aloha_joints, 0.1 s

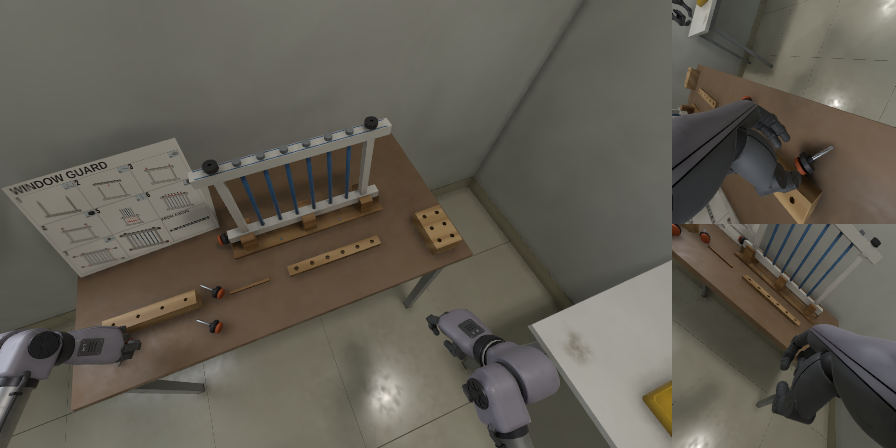R joints -28 13 134 19 -68 -12, 316 -268 118, 0 0 -100, 94 35 0, 7, tips 16 31 108, 22 62 110, 5 44 74, -11 40 66, -27 38 59. L joints -6 50 92 70 -74 -108, 390 517 75, 33 27 -90, 13 94 33, 44, tips 15 -17 124, 23 -76 125, 5 -76 125, -11 -40 66, -27 -37 59. Torso joints 477. Base. Head -6 60. Camera 226 -7 854, 50 -6 -87, -11 -99 0
[-0.104, 0.869, 1.609, 1.226, -1.300, -1.883, 0.46, 0.015, -0.017, 0.124, 0.023, -0.076, 0.125, 0.005, -0.076, 0.125, -0.011, -0.040, 0.066, -0.027, -0.037, 0.059, -0.495, 0.225, 2.340, 0.327, -1.192, -0.202, 0.07, 0.016, 0.031, 0.108, 0.022, 0.062, 0.110, 0.005, 0.044, 0.074, -0.011, 0.040, 0.066, -0.027, 0.038, 0.059, 0.477, 0.000, 0.000, 0.000, -0.111, 1.046]

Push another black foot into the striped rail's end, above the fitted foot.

[-0.049, 0.816, 1.544, 1.182, -1.348, -1.928, 0.46, 0.015, -0.017, 0.124, 0.023, -0.076, 0.125, 0.005, -0.076, 0.125, -0.011, -0.040, 0.066, -0.027, -0.038, 0.059, -0.494, 0.230, 2.340, 0.329, -1.192, -0.199, 0.07, 0.016, 0.031, 0.108, 0.022, 0.061, 0.110, 0.005, 0.044, 0.074, -0.011, 0.040, 0.066, -0.027, 0.038, 0.059, 0.477, 0.000, 0.000, 0.000, -0.111, 1.046]
